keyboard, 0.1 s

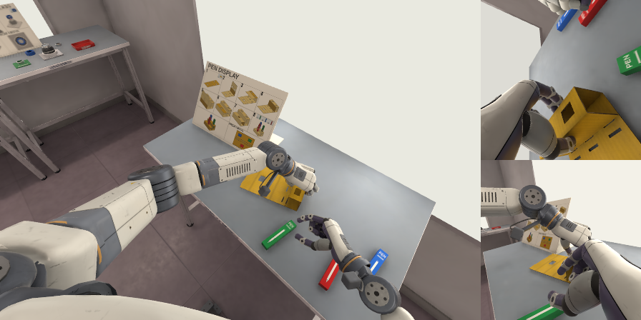R 172 598 264, -71 57 42, 21 -39 89, 17, tips 15 25 124, 15 69 125, 7 44 74, -10 41 66, -22 39 60. L 211 646 436, 19 91 37, -89 0 46, 41, tips 15 -17 124, 23 -73 125, 7 -73 125, -10 -42 57, -22 -41 51. Camera 1558, 0 75 66, 100 0 0

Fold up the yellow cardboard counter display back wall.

R> x1 L> r6 w2 i1 q3 j2 x15
